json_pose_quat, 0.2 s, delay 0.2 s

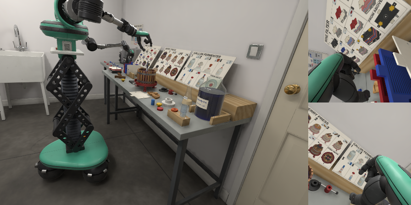R 466 -258 1147, 51 0 -86, 86 0 51, 32, tips 15 14 124, 15 79 125, 6 44 74, -10 40 66, -22 39 59. L 633 481 981, 5 53 -84, -95 -25 -21, 32, tips 15 -14 124, 15 -80 125, 6 -44 74, -10 -40 66, -21 -39 59. Base. Camera -87 -1326 1184, 49 80 -35, 87 -49 10
{"right": {"position": [0.466, -0.258, 1.147], "rotation": [0.185, 0.683, 0.682, 0.187], "gripper": 0.032, "thumb": [0.015, 0.014, 0.124], "index": [0.015, 0.079, 0.125], "middle": [0.006, 0.044, 0.074], "ring": [-0.010, 0.040, 0.066], "little": [-0.022, 0.039, 0.059]}, "left": {"position": [0.633, 0.481, 0.981], "rotation": [0.239, -0.776, 0.566, 0.145], "gripper": 0.032, "thumb": [0.015, -0.014, 0.124], "index": [0.015, -0.080, 0.125], "middle": [0.006, -0.044, 0.074], "ring": [-0.010, -0.040, 0.066], "little": [-0.021, -0.039, 0.059]}, "base": [0.000, 0.000, 0.000]}

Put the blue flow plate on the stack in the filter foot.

{"right": {"index": [0.015, 0.080, 0.125], "little": [-0.021, 0.039, 0.059]}, "left": {"position": [0.654, 0.457, 0.967], "rotation": [0.270, -0.671, 0.642, 0.255], "index": [0.015, -0.079, 0.125], "little": [-0.021, -0.040, 0.059]}}
